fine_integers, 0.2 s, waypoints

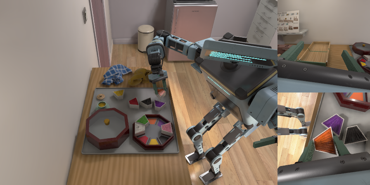R 381 -242 87, -2 43 -90, 100 4 0, 56. L 430 453 388, 97 -25 -7, -26 -92 -30, 110. Base. Camera 954 577 970, -34 -66 -67, -89 45 0
38077,-24207,8731,-19232,-20083,-4363,5553,42982,45291,38763,-21851,6208,-21176,11000,0,0,0

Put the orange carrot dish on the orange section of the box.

39314,-22933,8994,-21051,-18445,-4905,4965,42981,45291,38760,-21852,6211,-21176,11000,-17,-8,0
